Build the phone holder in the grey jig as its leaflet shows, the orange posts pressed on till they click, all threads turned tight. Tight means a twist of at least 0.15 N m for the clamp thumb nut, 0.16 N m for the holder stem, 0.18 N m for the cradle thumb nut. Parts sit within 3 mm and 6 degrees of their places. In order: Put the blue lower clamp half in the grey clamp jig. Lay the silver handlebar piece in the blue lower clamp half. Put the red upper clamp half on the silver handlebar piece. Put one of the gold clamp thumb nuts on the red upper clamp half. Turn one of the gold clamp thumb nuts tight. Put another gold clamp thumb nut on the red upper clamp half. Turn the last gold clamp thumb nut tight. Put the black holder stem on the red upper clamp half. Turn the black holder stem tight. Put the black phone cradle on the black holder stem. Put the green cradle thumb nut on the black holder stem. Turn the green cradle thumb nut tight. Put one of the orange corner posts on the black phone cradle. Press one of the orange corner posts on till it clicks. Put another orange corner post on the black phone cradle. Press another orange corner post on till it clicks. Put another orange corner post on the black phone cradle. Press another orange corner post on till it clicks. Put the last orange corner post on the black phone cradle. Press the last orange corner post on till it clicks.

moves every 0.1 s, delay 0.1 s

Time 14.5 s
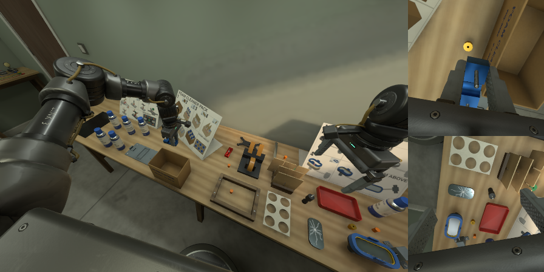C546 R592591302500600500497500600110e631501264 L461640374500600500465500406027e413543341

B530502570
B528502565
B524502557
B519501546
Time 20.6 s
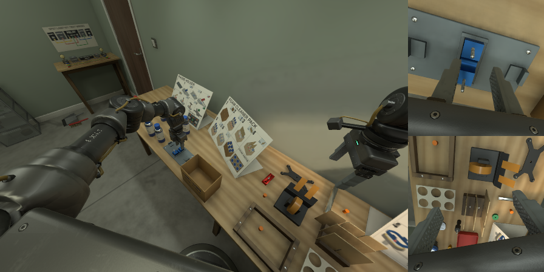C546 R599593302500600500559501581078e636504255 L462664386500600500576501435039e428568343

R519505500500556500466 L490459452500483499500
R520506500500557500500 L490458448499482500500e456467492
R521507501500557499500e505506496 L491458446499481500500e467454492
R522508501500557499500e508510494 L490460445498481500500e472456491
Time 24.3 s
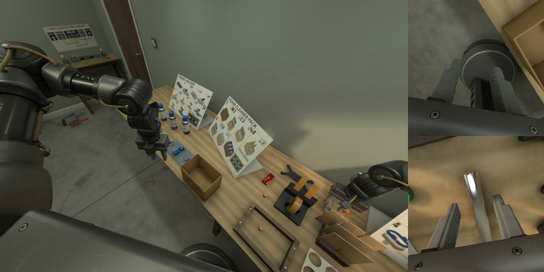C546 R650674305500600500431500572044e650566258 L452624337501600500599500490039e396532332

R507507506
R505513504e494506511
R502519501
R500514500
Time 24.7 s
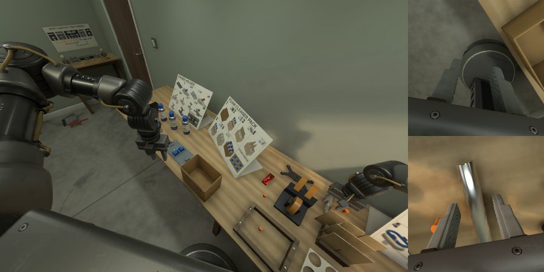C546 R652681307500600500431500572044e647569261 L452625337501600500599499490039e396532332

hold
hold
hold
hold
R500500500500500501460
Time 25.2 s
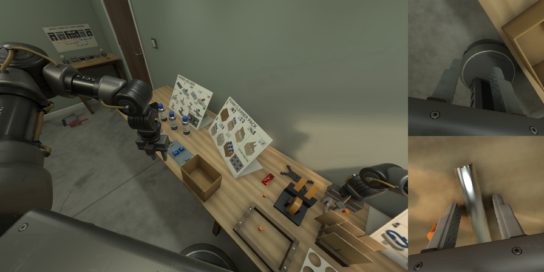C546 R652682307500600500431500572044e647570262 L452625337501600500599500490039e396532333

R500500500500500501460
R500500499500500500460
R500500499500500499470
hold
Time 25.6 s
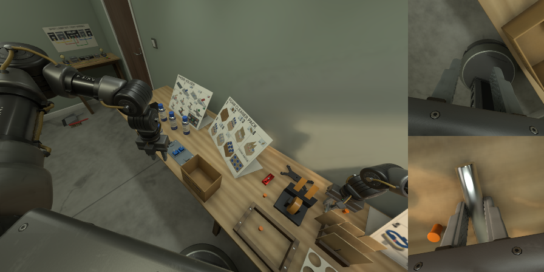C546 R652682307500600500431500572021e647570261 L452625337500600500599500490039e396532332

R500500500500500500500
R500498500
R500488500
R500476501
R500465500
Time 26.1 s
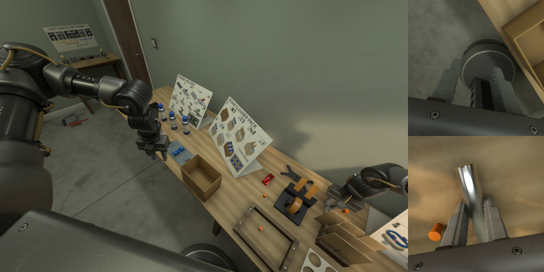C546 R652678307500600500431500572021e648567260 L452625337500600500599500490039e396532332

R499458500
R493454500500497500500
R485453501500493500500e505471493 Le500501500
R472454503499487500500
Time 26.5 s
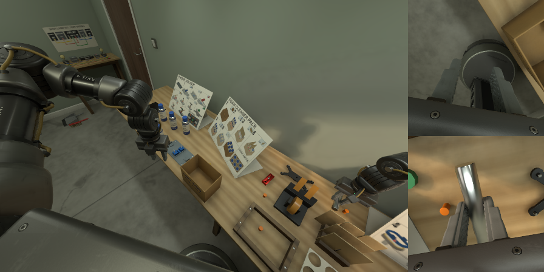C546 R650660307500600501428499570021e652556255 L452625337500600500599500490039e396533333

R459456505499480500500
R447462506500474500500
R441469507500471500500e489480520
R439477507499470500500
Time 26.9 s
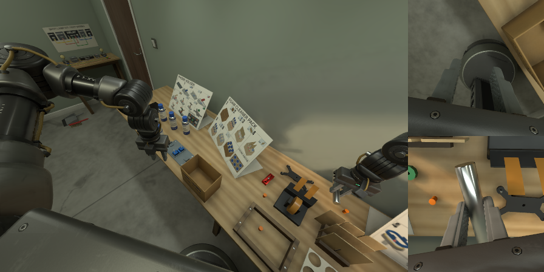C546 R632643309500600501410500544021e650546258 L452625337500600500599500490039e396533333

R437482507499470501500
R437489507500470501500 L500500500
R437494507500470500500e474492538
R438499506500470500500e470493540
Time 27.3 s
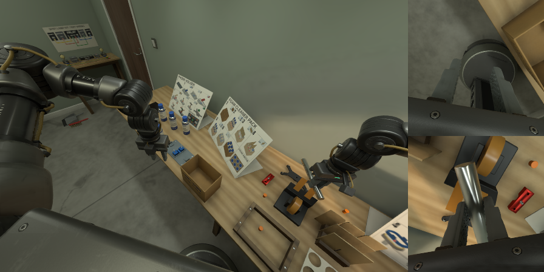C546 R605637312500600500400500501021e640542273 L452625337500600500599500490039e396533332

R439501506500470500500e466496540
R438504506500470501500e462501540
R440505506500471501500e459503538
R445506506500473501500e459504534
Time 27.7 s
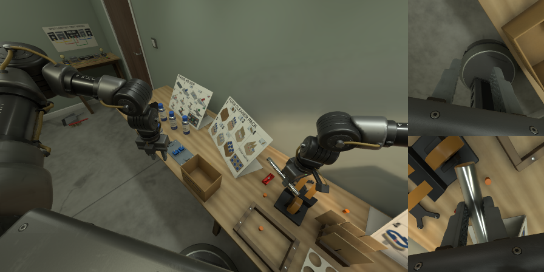C546 R579637315500600500410500457021e624541291 L452625337500600500599500490039e396532332

R454507504500477500500e463505528
R468506503501484500500e472505519
R480505502501491501500e485504510
R491503501500496501500
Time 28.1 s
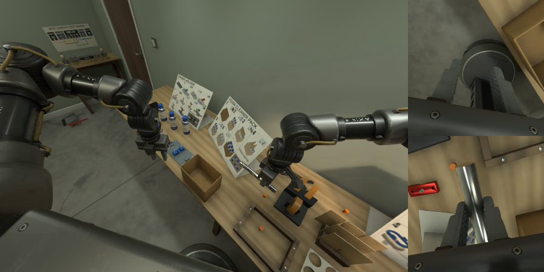C546 R562641317500600500427500432021e612544300 L452625337501600500599499490039e397533332

hold
hold
hold
hold
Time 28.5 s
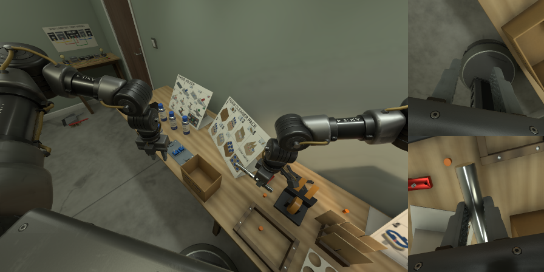C546 R560641317500600500428499431021e611544300 L452625337500600500599500490039e396532332

B500500504
B500500512
B500500522
B500500531
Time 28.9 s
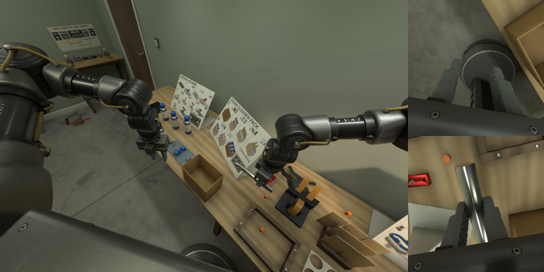C546 R560641317500600500428499431021e611544300 L452625337500600500599500490039e396532332

R498499500 B500500539
R498499500 L498500499 B500500547
B500500554
R499499500 B500500560
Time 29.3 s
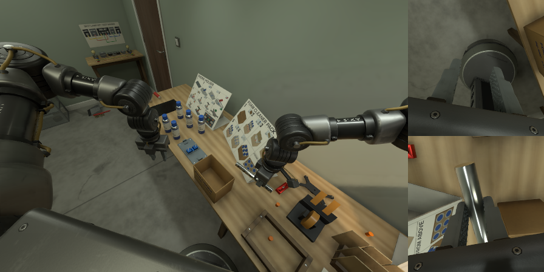C546 R560641317500600500428499431021e611544300 L452625336500600500599500490039e396532332

L499500500 B500500566
B500500570
B500500576
L499500499500499500500 B500500578
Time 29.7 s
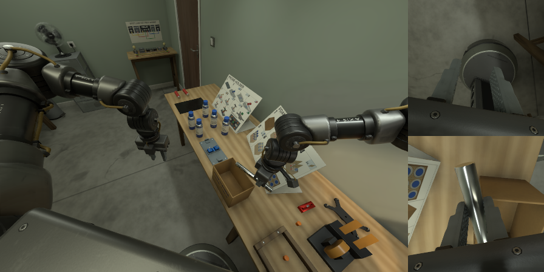C546 R560641317500600499428499431021e611544300 L452625336500600500599500490039e396533332

B500500581
B500500580
R499499499501499500500 L500499499 B500500581
B500500583
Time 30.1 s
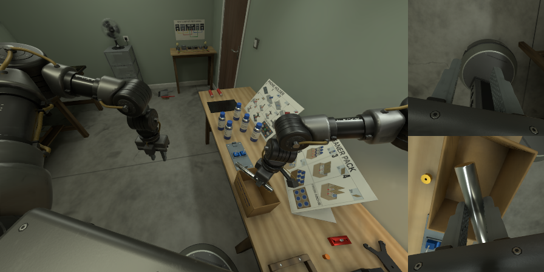C546 R560641317500600500428500430021e611544300 L452625336500600500600500491039e396533332

R500499500 B500500580
B500500578
B500500573
B500500569
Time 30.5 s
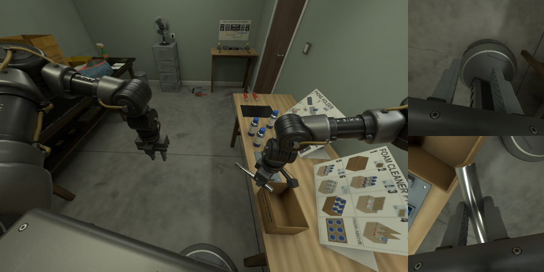C546 R560641317500600500429500430021e611544300 L452625336501600500600499491039e396533332

B500500565
B500500558
R500499499 B500500550
L501500500 B500500544
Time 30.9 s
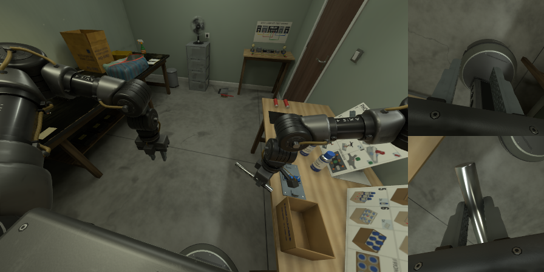C546 R560641317500600500429500430021e611544300 L452625336501600500600499491039e396533332

B500500536
B500500527
R501500499 L501499500 B500500519
R502500499500501501500 L502499500 B500500510
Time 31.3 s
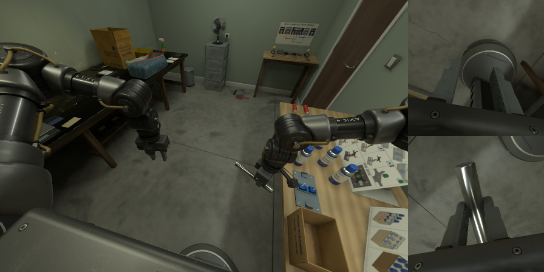C546 R560641317500600500429500430021e611544300 L452625337501600500600499491039e396533332

L502500500500501500500 B502500503
B510500500
R501500500500500500500 B521500499
R500500503 B533500499
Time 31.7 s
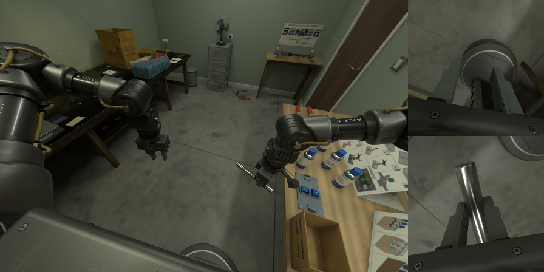C545 R560641318499600501428500431021e612544302 L452625337501600501599499490039e396533334

B543500499
B552500499
R501501502 B558500499
B562500500
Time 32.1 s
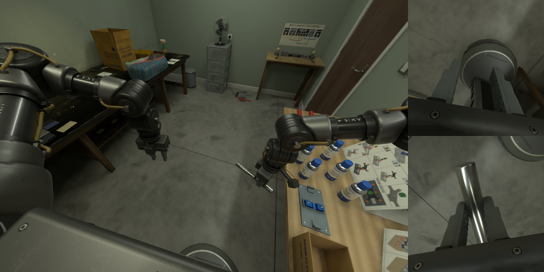C546 R560641317500600500428500431021e611544300 L452625337501600500599499490039e396533332

L500499499 B565500500
B565500500
B565500499
B561500499
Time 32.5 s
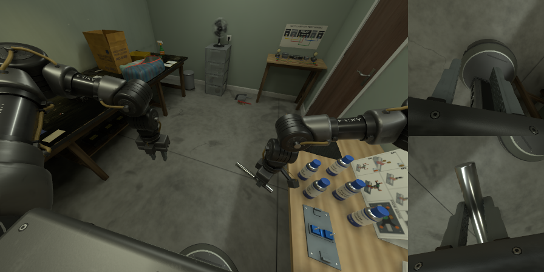C546 R560641317500600500428499431021e611544300 L452625336501600500599499490039e396533332

B556500500
B549500500
B540500500
B529500500
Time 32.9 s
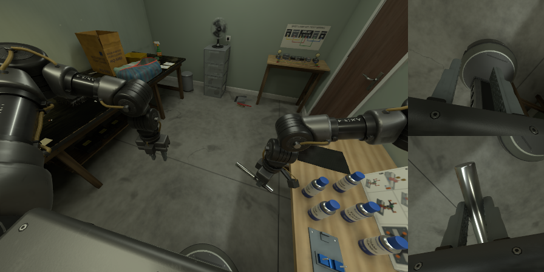C546 R560641316499600499428499431021e611544299 L452625336500600500599499490039e396532331

B517500500
B507500499
B501500495
B499500487
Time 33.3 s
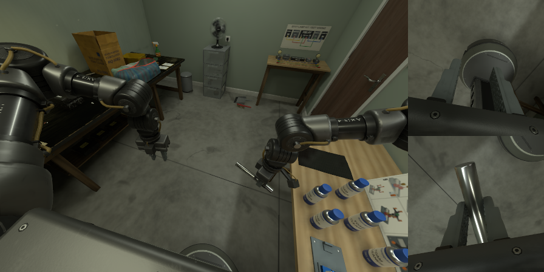C546 R560641317500600500428499431021e612544300 L452625337501600500599499490039e396533332

B499500478
L502500501 B500500469
R502500501 B500500461
L502500501 B500500453
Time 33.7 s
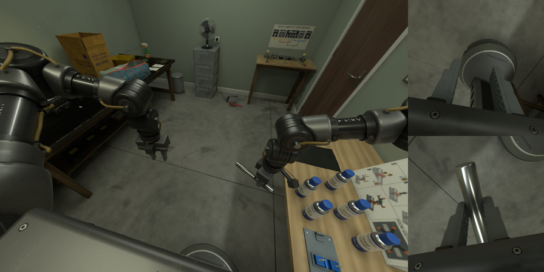C546 R560641317500600500428500431021e612544299 L453625336501600500599499490039e396533332

R501499498 B500500446
B500500440
L501499499 B500500434
B500500428
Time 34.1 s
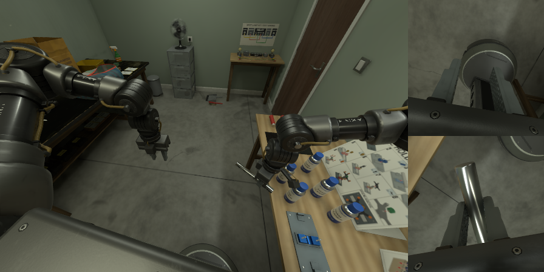C546 R560641317500600500428500431021e612544300 L453625337501600500599499490039e397533333

B500500425
B500500422
B500500420
B500500419
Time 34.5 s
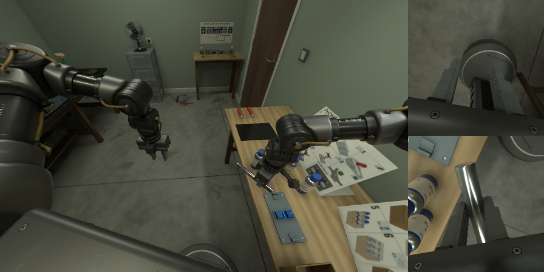C546 R560641317499600500428499431021e612544300 L453625337501600500599499490039e396533332

R500499499 B500500417
B500500417
B500500419
B500500424
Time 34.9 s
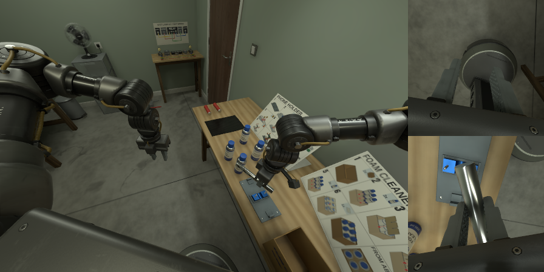C546 R560641316499600500428499431021e612544299 L453625337500600500599500490039e396532332

B500500426
B500500432
B500500436
B500500443
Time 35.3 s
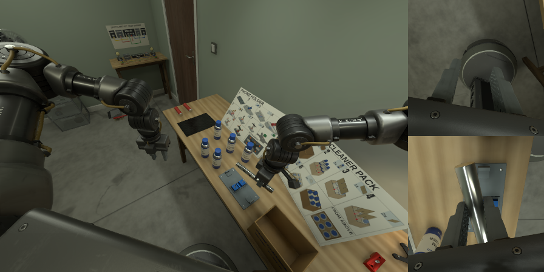C546 R560641317499600500428500431021e612544300 L453625337500600500599500490039e396533333

B500500450
R499499500 B500500456
B500500464
L499500499 B500500473
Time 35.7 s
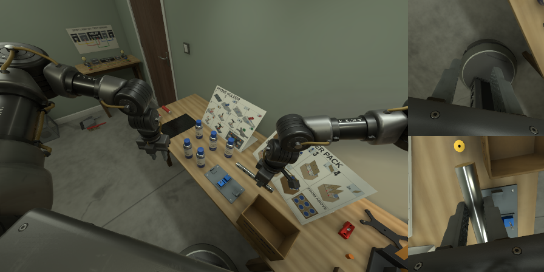C546 R560641317499600500428499431021e612544300 L453625337500600500599500490039e396533333

B500500483
R498499501 L498500500 B500500491
hold
hold
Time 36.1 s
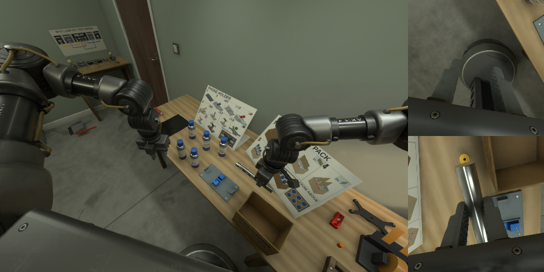C546 R560641317499600500428499431021e611544300 L452625337500600500599500490039e396533332

hold
L500500499
hold
hold
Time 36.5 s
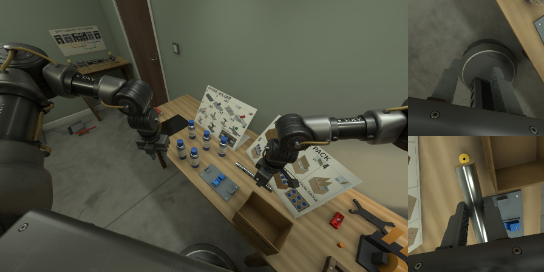C546 R560641317500600500428500431021e611544300 L452625337501600500599499490039e396533332

hold
R494498502
R487496506
R476498512
R466502517
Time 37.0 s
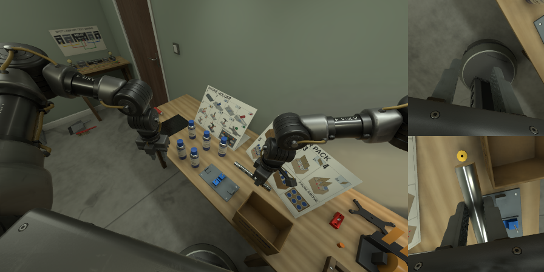C546 R556640319499600500428500431021e606544303 L452625337500600500599500490039e396533332

R456509521
R451517523e449514519
R453528522
R460536519501500500500
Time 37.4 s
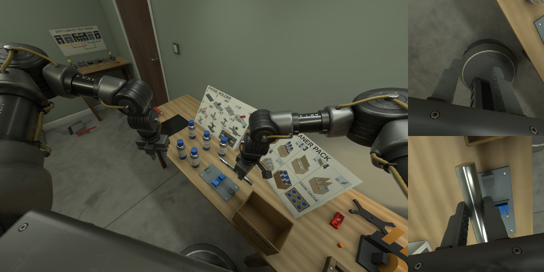C546 R537646328500600499428499431021e586550311 L452625337501600500599499490039e396533332

R473540513
R484542508
R493538503
R499531500e492521499
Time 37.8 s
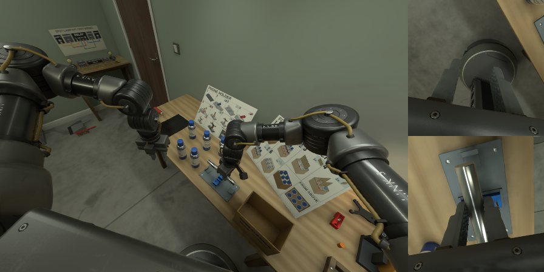C546 R527663333500600499428500431021e574564312 L452625337501600500599499490039e396533332

R501518500
hold
hold
hold
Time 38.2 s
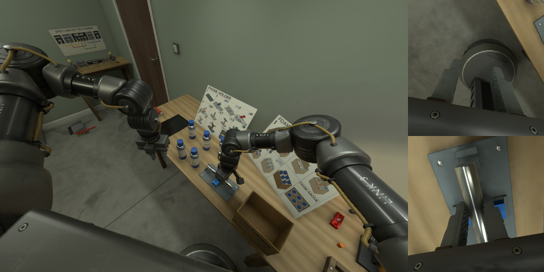C546 R527670333500600500428500431021e573567312 L452625337501600500599499490039e396533332

hold
R501508498
R501515497
R500516497
R500512499
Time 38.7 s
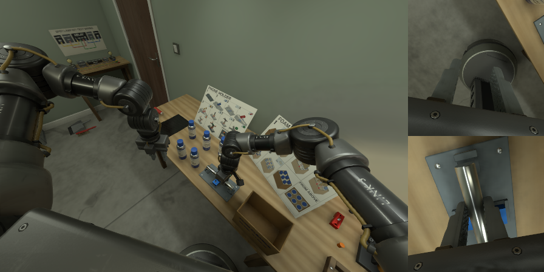C546 R527674332500600500428500431021e573571311 L452625337501600500599499490039e396533332

R500508500
R500505500
hold
hold
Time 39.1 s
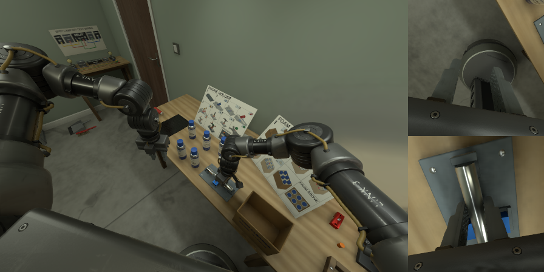C546 R527678332500600500428500431021e572573311 L452625337501600500599499490039e396533332

hold
R500500500500500500512
hold
hold
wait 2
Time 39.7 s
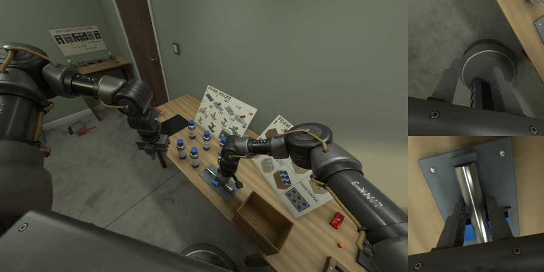C546 R527678332500600500428500431033e572573311 L452625337501600500599499490039e396533332

hold
R500494500
R500485499
R502474497
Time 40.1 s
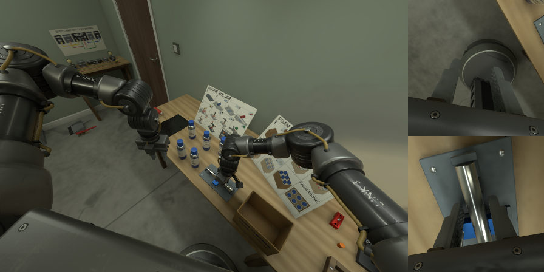C546 R527675332500600500428500431033e573571311 L452625337501600500599499490039e396533332

R506466492e512473503
R512461483500500500540
R519457472500500500540
R526455463500501500540
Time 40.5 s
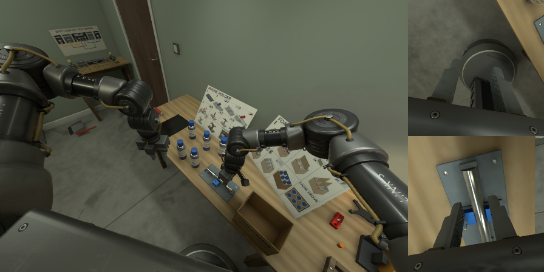C546 R532659325500600501428500431047e583559311 L452625337501600500599499490039e396533332

R531456459499501500540e540465490
R535463458499501500530
R537470459
R537482462499501499500
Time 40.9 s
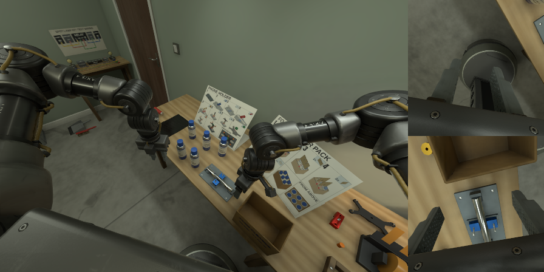C546 R546642308500600501427501432091e600546306 L452625337501600500599499490039e396533332

R538493466499502499500
R540499468
R540500472499501500500e540499476
R542500474499501500500e540498472
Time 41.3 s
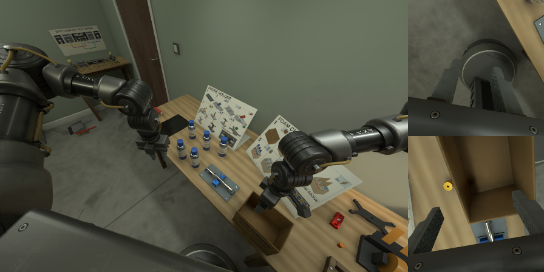C546 R563640294500600501425501433091e617544296 L452625337501600500599499490039e396533332

R542500477499501500500
R543500479499502500500
R544500483
R545500486
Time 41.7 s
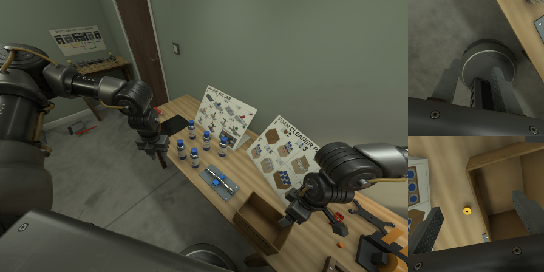C546 R581640286500600500424500435091e636545280 L452625337501600500599499490039e396533332

R546500488500501500500
R546500492
R547500495500502499500e527499449
R548504497e521501453
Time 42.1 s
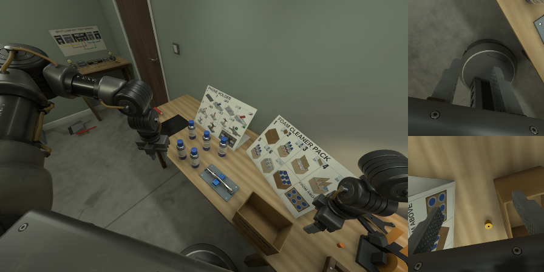C546 R601640282500600500423500436091e650546257 L452625337501600500599499490039e396533333

R549511500
R550520503500501500500
R552528506500502500500
R552532509
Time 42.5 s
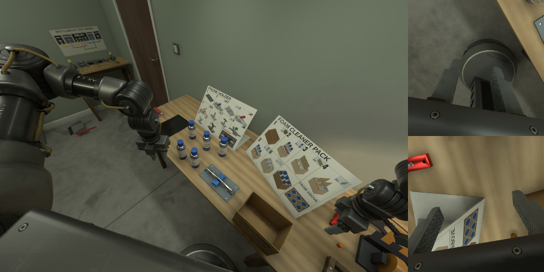C546 R623649283499600500422499438091e656552240 L452626337501600500599499490039e396533333

R553535513500501499500
R551536515501501499500
R546536515501501499500
R536532513
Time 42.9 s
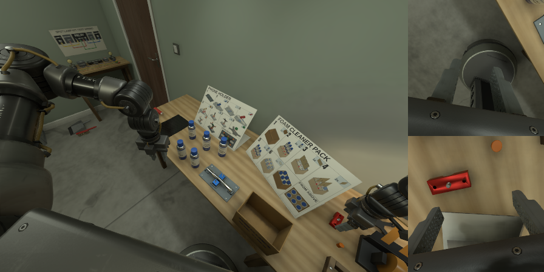C546 R645664288499600500421499439091e656558240 L452626337501600500599499490039e396533333

R523527510
R512519506
R503508503
hold
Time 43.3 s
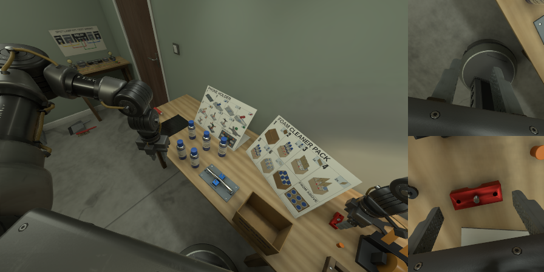C546 R652672291500600500421500439091e655563244 L452626337501600500599499490039e396533332

R499500500
R500500500500501500500
hold
hold
